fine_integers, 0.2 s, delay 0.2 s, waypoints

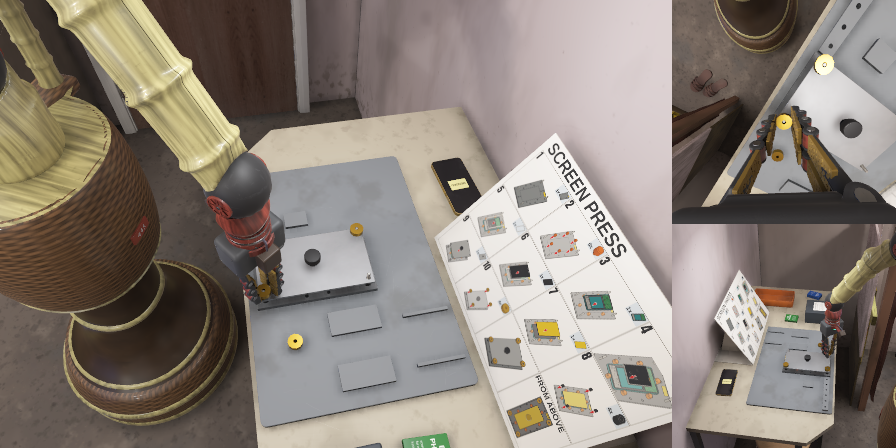R 520 -110 63, 0 1 -100, 49 87 0, 23. Base. Camera 716 -440 779, -12 56 -82, 97 24 2
51961,-10982,6349,-7930,-30336,-61,2297,0,0,0

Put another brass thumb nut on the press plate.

52002,-11055,6172,-19982,-24229,11,1336,52,-4,-1
